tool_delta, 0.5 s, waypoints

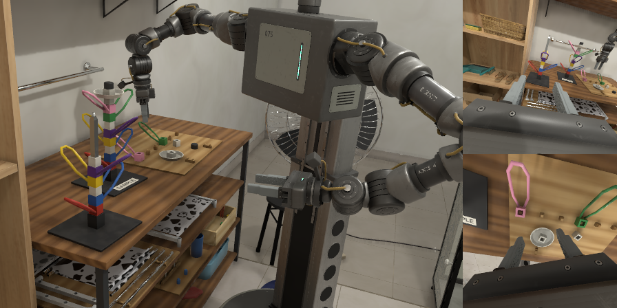R -303 531 1774, 12 99 -1, -10 3 99, 64. L 93 436 982, -94 8 33, 33 0 94, 54. Base. Camera 703, 3 35 94, 100 -8 0

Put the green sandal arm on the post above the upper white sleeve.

R512670561503499546500 L500500500 B500500500
